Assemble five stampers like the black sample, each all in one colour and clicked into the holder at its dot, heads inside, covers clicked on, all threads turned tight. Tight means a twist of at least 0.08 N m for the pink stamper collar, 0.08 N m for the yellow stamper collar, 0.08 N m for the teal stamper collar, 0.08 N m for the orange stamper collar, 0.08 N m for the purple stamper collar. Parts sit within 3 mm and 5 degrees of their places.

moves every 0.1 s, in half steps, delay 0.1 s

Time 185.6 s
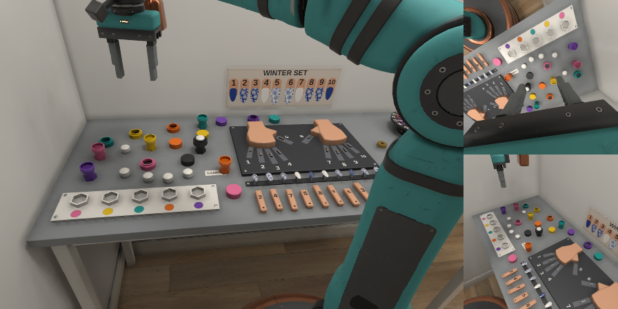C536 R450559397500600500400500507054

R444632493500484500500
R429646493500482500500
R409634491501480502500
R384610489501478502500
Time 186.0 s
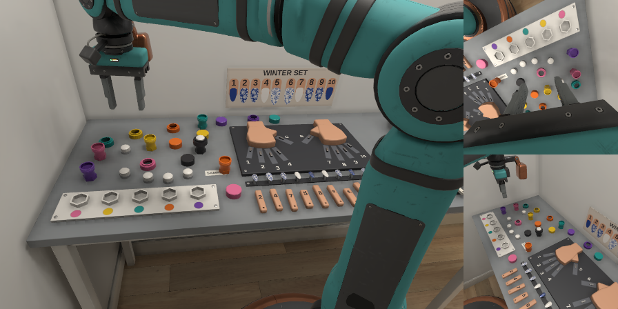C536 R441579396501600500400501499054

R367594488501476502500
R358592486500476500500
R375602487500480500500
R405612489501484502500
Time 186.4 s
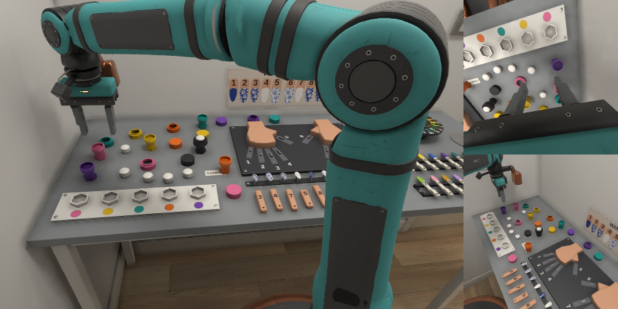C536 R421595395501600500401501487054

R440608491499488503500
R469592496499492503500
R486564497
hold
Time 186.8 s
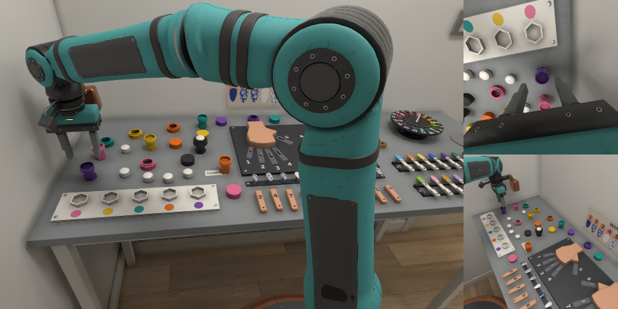C536 R411612394500600500402500480054

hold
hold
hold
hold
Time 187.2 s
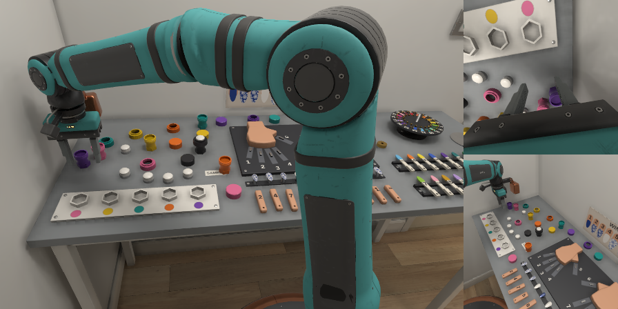C536 R410614394500600500402500480054

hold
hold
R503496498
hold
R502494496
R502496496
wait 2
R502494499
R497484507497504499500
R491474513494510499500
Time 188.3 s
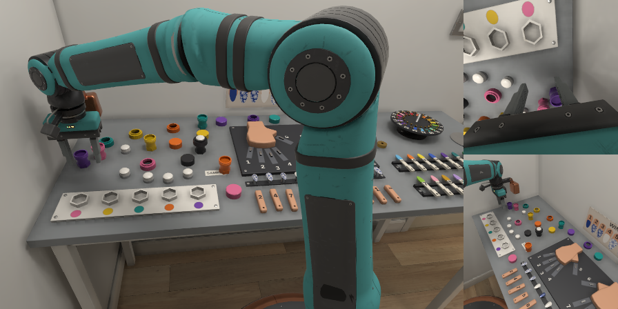C536 R411614394500600500402500480054

R483472525487524499500
R477476534480538498500
R472484542474550500500
R469492544469556500500
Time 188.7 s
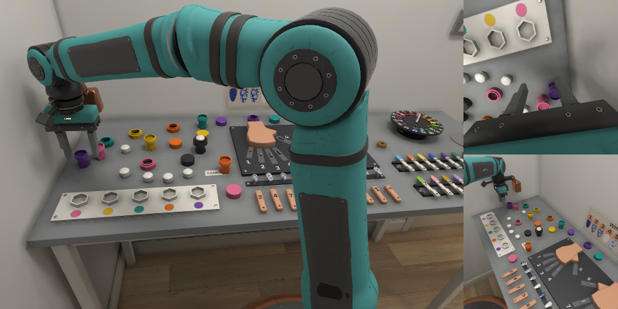C536 R408610398500600493400500493054

R466498543471556502500
R468504542473550503500
R475514532481536503500
R483522522489522502500
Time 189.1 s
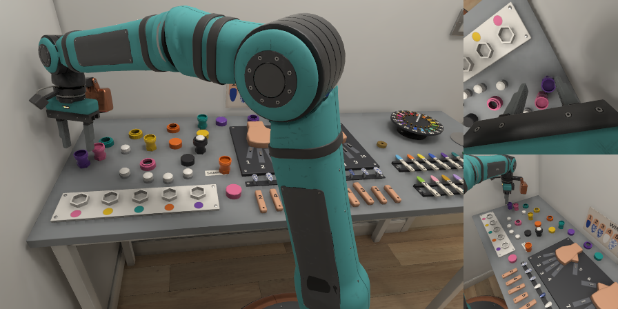C536 R403611404495597478402500521054

R492520510
R498512504498506501500
hold
hold
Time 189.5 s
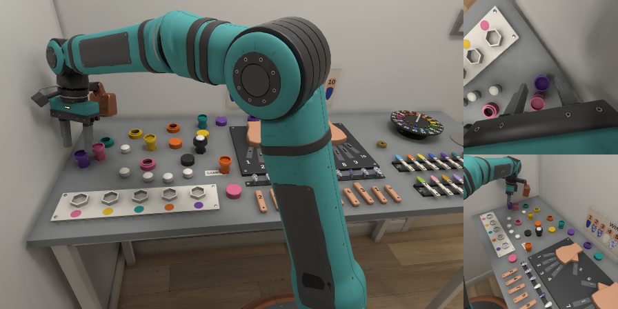C536 R401614407493597475404500528054

hold
R501508497
R501520497
R501532497
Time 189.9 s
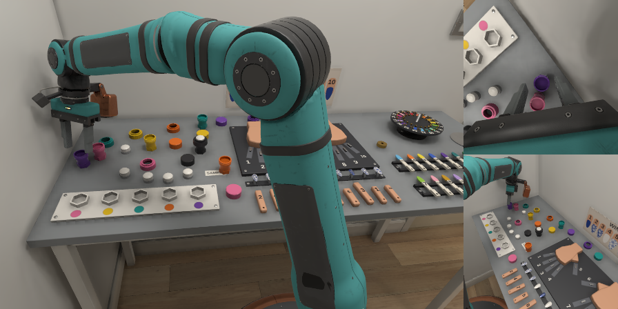C536 R401615407493597475404500529054

R501534497
R502528499
R502520499
hold
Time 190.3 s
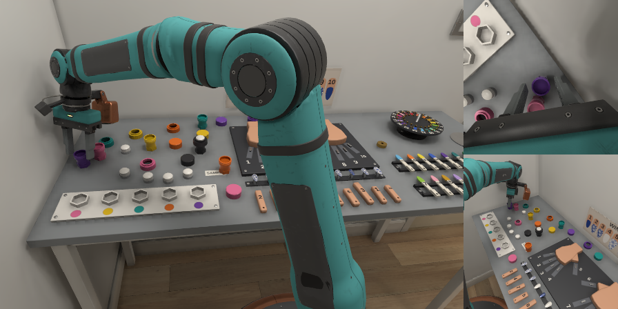C536 R401620407493597475404500529054

hold
hold
R502498499500500500460
R501498497500500500460
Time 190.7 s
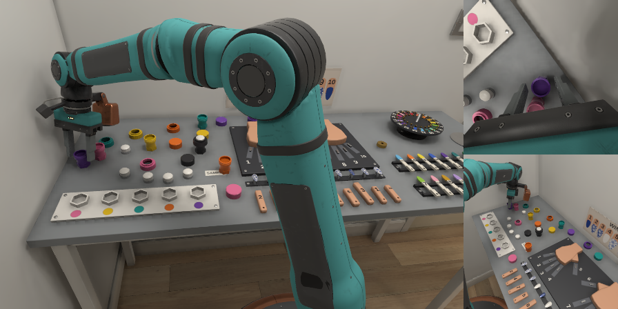C536 R401621407493597475404500529048

R501498497500500500460
R501498497501500502490
R502498499501500502490
R502498499500500500490
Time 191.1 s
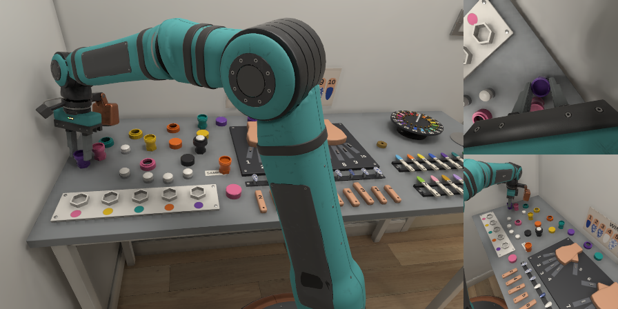C536 R401621407492597475404500529034

hold
hold
hold
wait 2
R508470495501498502500
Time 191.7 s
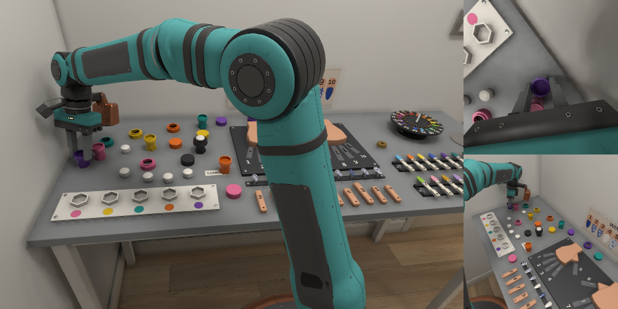C536 R401621407493597475404500529034

R521444492
R558418480501492502500
R599408465500488500500
R638420452500484500500
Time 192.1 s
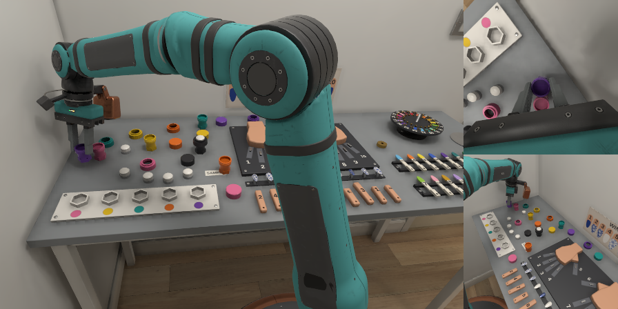C536 R407612405493597475403499526034

R661434445500480500500
R675456440499478498500
R682474439501476497500
R683488438501474497500
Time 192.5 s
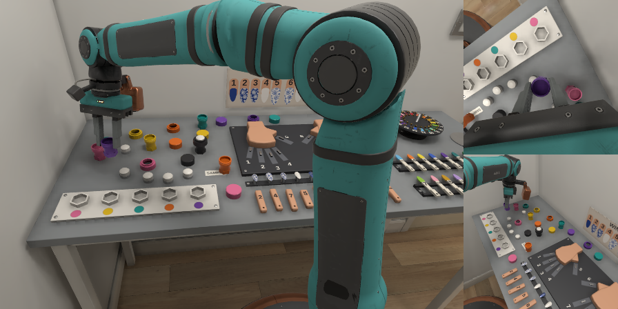C536 R432604396495597474401499515034

R685496437502474499500
R685504437500474500500
R685514437499476498500
R675526440499480498500
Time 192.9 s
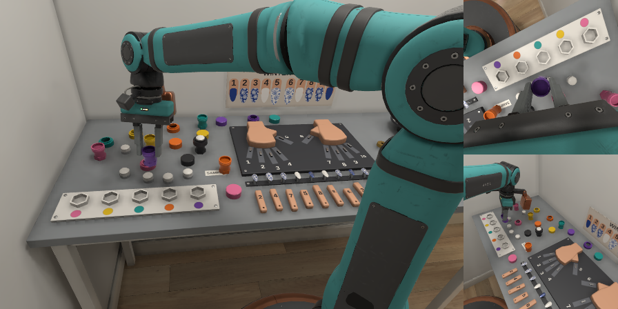C536 R461604387499597474400499502034

R658536447501482497500
R621544459
R580548473502492499500
R542538485
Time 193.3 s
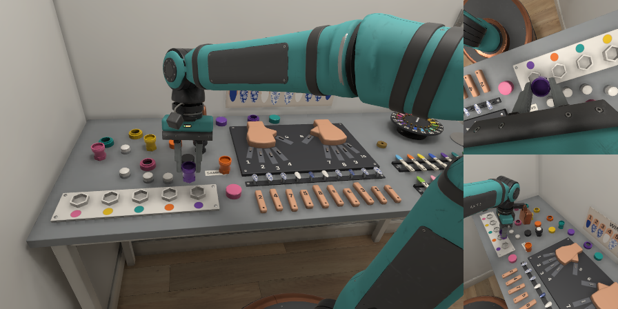C536 R480609381501597474400500495034

hold
R510508496500498500500
hold
hold
